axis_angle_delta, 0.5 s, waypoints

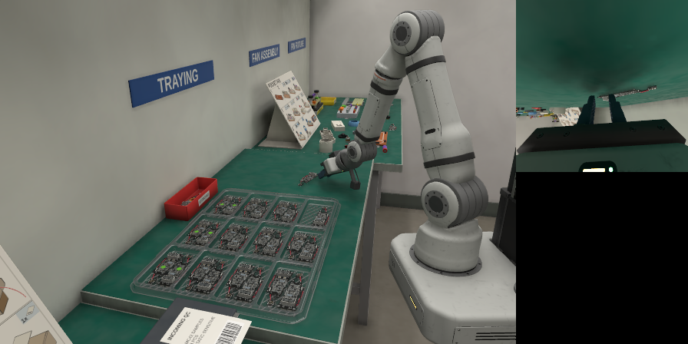R 300 -438 898, 38 -69 -61, 88 48 1, 25. Base. Camera 490 873 1410, 3 -93 -35, -100 -2 -3

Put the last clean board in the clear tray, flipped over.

position: 1.8 -2.0 1.8; rotation: 0.85 0.52 0.11 32.5
base: 0.0 0.0 0.0
